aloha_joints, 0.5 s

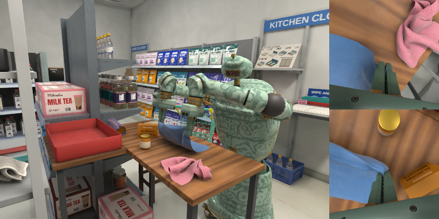R joints 127 21 -88 79 -125 117 -16, 651 -96 110, 17 0 -98, 58 -81 10, 2. L joints 125 24 -84 80 132 -121 23, 656 122 111, 18 1 -98, 95 26 18, 2. Torso joints 106. Base. Camera 1198 715 374, -56 -80 -20, -82 57 2
[2.175, 0.416, -1.459, 1.397, 2.299, -2.112, 0.397, 0.02, 2.220, 0.360, -1.531, 1.375, -2.189, 2.038, -0.287, 0.02, 0.106, 0.000, 0.000, 0.000]

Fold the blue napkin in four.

[2.168, 0.407, -1.456, 1.370, 2.292, -2.112, 0.381, 0.02, 2.216, 0.354, -1.534, 1.357, -2.193, 2.029, -0.295, 0.01, 0.106, 0.000, 0.000, 0.000]
